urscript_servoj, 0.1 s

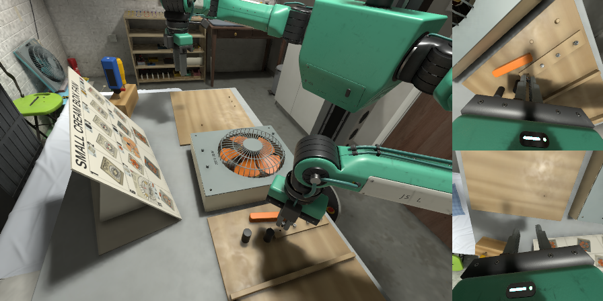R joints 96 60 -86 106 -85 98 -133, 559 -339 1014, 0 0 -100, 2 100 0, 35. L joints 79 47 -87 101 81 -87 78, 591 241 855, 0 1 -100, -41 91 0, 8. Torso joints 587. Base. Camera 882 344 1302, -48 -57 -66, -81 59 8
servoj([1.6795, 1.0502, -1.5039, 1.8420, -1.4773, 1.7095, -2.3166]) # right
rq_move(175) # right
servoj([1.3720, 0.8137, -1.5120, 1.7568, 1.4129, -1.5123, 1.3622]) # left
rq_move(237) # left
set_torso([0.587])
set_base([0.000, 0.000, 0.0000])

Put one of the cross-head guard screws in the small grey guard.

servoj([1.6793, 1.0506, -1.5040, 1.8416, -1.4774, 1.7091, -2.3174]) # right
servoj([1.4253, 0.7959, -1.4734, 1.7692, 1.4628, -1.5860, 1.3858]) # left
rq_move(254) # left
set_base([0.000, 0.000, -0.0001])
